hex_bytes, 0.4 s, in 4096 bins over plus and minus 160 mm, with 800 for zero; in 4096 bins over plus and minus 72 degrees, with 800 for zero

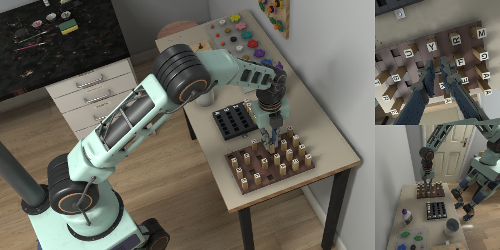R 80 1059 770, -1 100 -1, 95 1 30, 13. Base. Camera 1126, -13 76 63, 99 17 0

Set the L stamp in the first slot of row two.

9737C55D07FC80AAF1F25800800800
